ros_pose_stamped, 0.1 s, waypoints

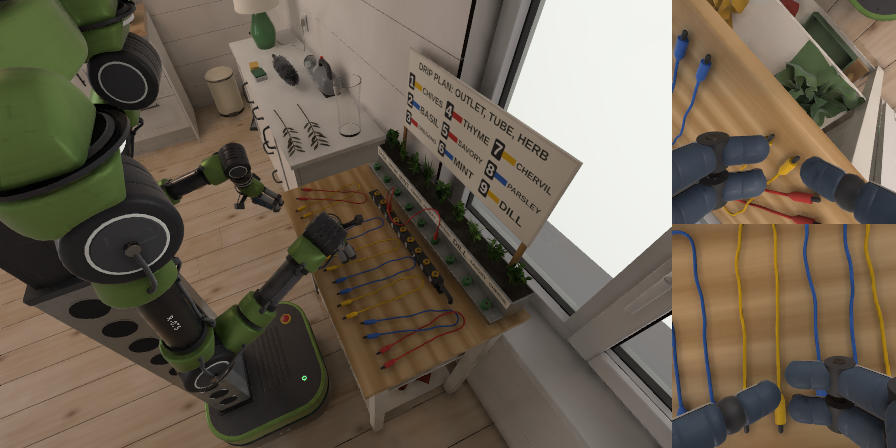R 414 -41 861, 31 5 -95, -4 -100 -7, 3, tips 0 -11 129, 12 9 131, -12 9 131. L 270 225 843, 44 -21 -87, -53 73 -44, 18, tips 0 18 129, 12 -17 131, -12 -17 131. Base. Camera 249 -542 1608, 18 62 -77, 92 -37 -9
right_pose: {position: {x: 0.4136, y: -0.0407, z: 0.8611}, orientation: {x: -0.987, y: 0.023, z: -0.159, w: 0.029}}
right_gripper: {position: 0.0028}
right_thumb: {thumb_x: 0.0000, thumb_y: -0.0106, thumb_z: 0.1285}
right_index: {index_x: 0.0115, index_y: 0.0093, index_z: 0.1306}
right_middle: {middle_x: -0.0115, middle_y: 0.0093, middle_z: 0.1307}
left_pose: {position: {x: 0.2695, y: 0.2246, z: 0.8429}, orientation: {x: -0.324, y: 0.911, z: -0.180, w: 0.179}}
left_gripper: {position: 0.0183}
left_thumb: {thumb_x: 0.0000, thumb_y: 0.0183, thumb_z: 0.1294}
left_index: {index_x: 0.0115, index_y: -0.0170, index_z: 0.1309}
left_middle: {middle_x: -0.0115, middle_y: -0.0172, middle_z: 0.1311}
base: {forward: 0.0000, left: 0.0000, turn_left: 0.000}

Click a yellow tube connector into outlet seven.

right_pose: {position: {x: 0.3673, y: -0.0219, z: 0.8311}, orientation: {x: -0.999, y: 0.043, z: -0.011, w: 0.013}}
right_gripper: {position: 0.0194}
right_thumb: {thumb_x: 0.0000, thumb_y: -0.0187, thumb_z: 0.1290}
right_index: {index_x: 0.0115, index_y: 0.0178, index_z: 0.1304}
right_middle: {middle_x: -0.0115, middle_y: 0.0180, middle_z: 0.1305}
left_pose: {position: {x: 0.2694, y: 0.2247, z: 0.8429}, orientation: {x: -0.325, y: 0.911, z: -0.179, w: 0.181}}
left_gripper: {position: 0.0188}
left_thumb: {thumb_x: 0.0000, thumb_y: 0.0184, thumb_z: 0.1299}
left_index: {index_x: 0.0115, index_y: -0.0174, index_z: 0.1310}
left_middle: {middle_x: -0.0115, middle_y: -0.0179, middle_z: 0.1313}
base: {forward: -0.0005, left: 0.0002, turn_left: -0.001}
